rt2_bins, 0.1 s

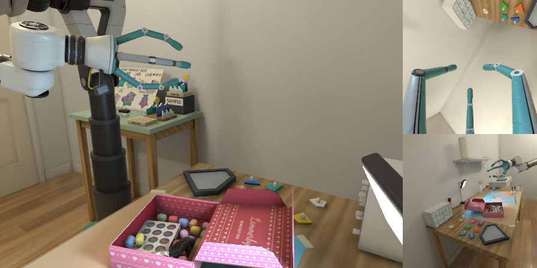R 566 -126 422, 43 89 -15, -90 44 -2, 75, tips 0 -44 199, 38 22 199, -38 22 199. Camera 1061 -609 462, -63 72 -29, 75 66 -1

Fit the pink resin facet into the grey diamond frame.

0 132 140 130 104 106 141 146 128 128 128 128 128 128 128 128 128
